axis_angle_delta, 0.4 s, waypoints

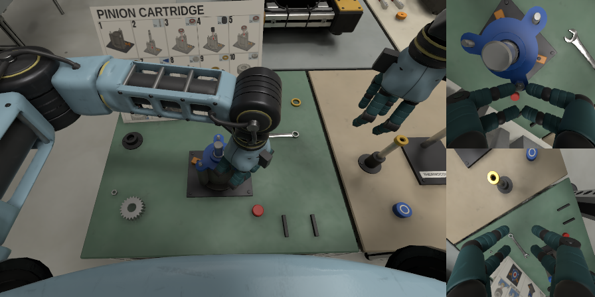R 372 -295 216, 0 1 -100, -86 51 0, 34, tips 19 -25 131, 19 25 131, -19 25 131, -19 -25 131. L 316 -54 104, 0 0 -100, 67 -74 0, 12, tips 19 14 109, 19 -14 109, -19 -9 108, -19 9 108. Base. Camera 120 -4 545, 49 -1 -87, -3 -100 0

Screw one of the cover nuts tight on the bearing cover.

right position: -0.1 0.0 0.1; rotation: -0.79 0.06 -0.61 0.5; gripper: 3.3; thumb: 0.0 0.0 0.0; index: 0.0 0.0 0.0; middle: 0.0 0.0 0.0; ring: 0.0 0.0 0.0
left position: 1.7 -0.6 0.0; rotation: 0.01 0.00 1.00 59.6; gripper: 1.3; thumb: 0.0 0.0 0.0; index: 0.0 0.0 0.0; middle: 0.0 -0.4 0.1; ring: 0.0 0.4 0.1
base: 0.0 0.0 0.0
